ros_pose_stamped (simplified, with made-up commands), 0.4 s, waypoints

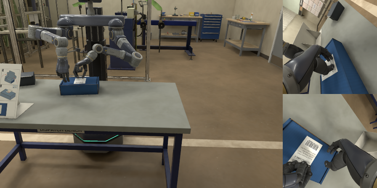R 538 -79 113, -47 -6 -88, 88 11 -47, 32, tips 14 23 124, 24 70 125, 6 70 125, -10 40 66, -21 39 60. L 448 -16 91, 34 -3 -94, -20 98 -10, 15, tips 15 -34 123, 23 -64 125, 6 -65 125, -9 -41 63, -21 -40 57. Base. Camera 1927 407 601, -92 1 -40, 0 100 2
right_pose: {position: {x: 0.5383, y: -0.0790, z: 0.1127}, orientation: {x: -0.643, y: -0.727, z: 0.182, w: 0.159}}
right_gripper: {position: 0.0317}
right_thumb: {thumb_x: 0.0145, thumb_y: 0.0232, thumb_z: 0.1240}
right_index: {index_x: 0.0239, index_y: 0.0695, index_z: 0.1252}
right_middle: {middle_x: 0.0060, middle_y: 0.0704, middle_z: 0.1253}
right_ring: {ring_x: -0.0097, ring_y: 0.0402, ring_z: 0.0659}
right_little: {little_x: -0.0214, little_y: 0.0389, little_z: 0.0600}
left_pose: {position: {x: 0.4483, y: -0.0161, z: 0.0907}, orientation: {x: -0.106, y: 0.979, z: -0.032, w: 0.169}}
left_gripper: {position: 0.0155}
left_thumb: {thumb_x: 0.0146, thumb_y: -0.0340, thumb_z: 0.1230}
left_index: {index_x: 0.0228, index_y: -0.0640, index_z: 0.1246}
left_middle: {middle_x: 0.0061, middle_y: -0.0648, middle_z: 0.1249}
left_ring: {ring_x: -0.0095, ring_y: -0.0407, ring_z: 0.0631}
left_little: {little_x: -0.0213, little_y: -0.0399, little_z: 0.0569}
base: {forward: 0.0000, left: 0.0000, turn_left: 0.000}

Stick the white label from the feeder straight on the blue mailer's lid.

right_pose: {position: {x: 0.5361, y: -0.0831, z: 0.0876}, orientation: {x: -0.642, y: -0.727, z: 0.183, w: 0.161}}
right_gripper: {position: 0.0319}
right_thumb: {thumb_x: 0.0145, thumb_y: 0.0233, thumb_z: 0.1240}
right_middle: {middle_x: 0.0060, middle_y: 0.0707, middle_z: 0.1252}
right_ring: {ring_x: -0.0097, ring_y: 0.0409, ring_z: 0.0653}
right_little: {little_x: -0.0213, little_y: 0.0388, little_z: 0.0601}
left_pose: {position: {x: 0.4486, y: -0.0142, z: 0.0859}, orientation: {x: -0.106, y: 0.980, z: -0.028, w: 0.167}}
left_gripper: {position: 0.0202}
left_thumb: {thumb_x: 0.0148, thumb_y: -0.0297, thumb_z: 0.1240}
left_index: {index_x: 0.0232, index_y: -0.0640, index_z: 0.1250}
left_middle: {middle_x: 0.0061, middle_y: -0.0641, middle_z: 0.1250}
left_ring: {ring_x: -0.0095, ring_y: -0.0407, ring_z: 0.0636}
left_little: {little_x: -0.0213, little_y: -0.0390, little_z: 0.0580}
